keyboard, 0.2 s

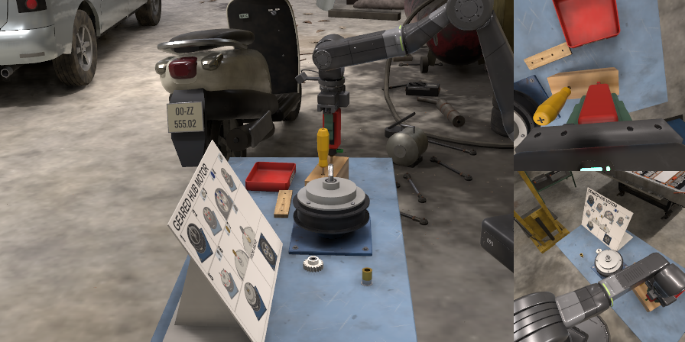R 174 647 1827, 0 100 0, 37 0 93, 42. Base. Camera 806, -2 38 92, 100 4 0

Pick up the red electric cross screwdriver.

> x10
